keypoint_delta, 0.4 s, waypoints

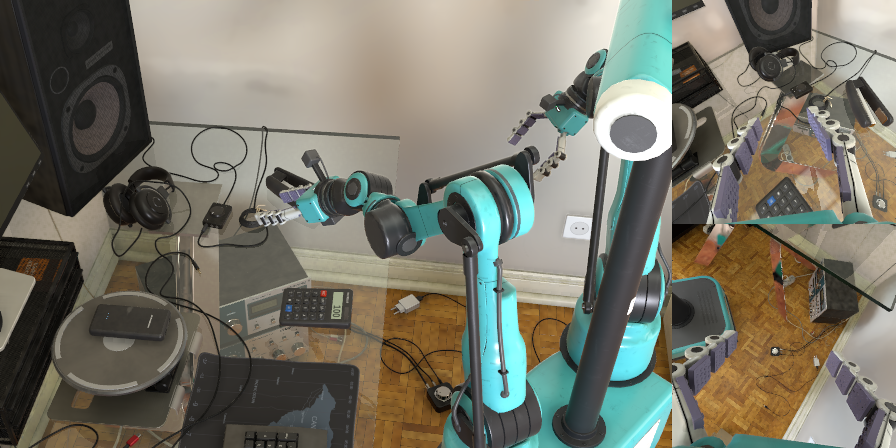R 399 1337 1616, -58 80 -16, -28 -1 96, 113. L -115 1255 1378, -66 57 48, 59 0 81, 64. Camera 2190, 0 69 73, 100 0 0

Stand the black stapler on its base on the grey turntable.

R430491541555529518491499475 L500500500500500499500500499
